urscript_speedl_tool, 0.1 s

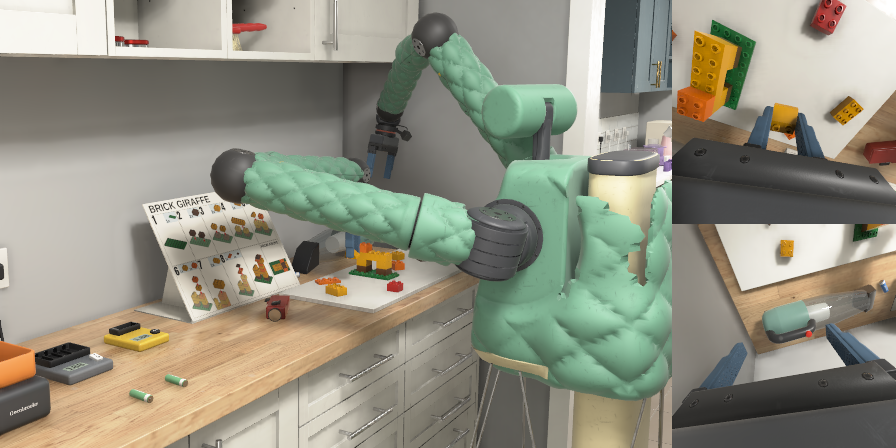R 133 316 2627, -17 98 -6, -52 -13 -84, 110. L 47 476 2216, 0 100 0, -38 0 -93, 31. Camera 576, 0 18 98, 100 0 0

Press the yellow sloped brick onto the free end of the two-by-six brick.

speedl(in_tool([0.004, -0.008, -0.001, 0.00, 0.00, 0.00]), a=5) # right
rq_move(0) # right
speedl(in_tool([0.092, -0.188, -0.032, -0.02, 0.00, 0.39]), a=5) # left
rq_move(204) # left
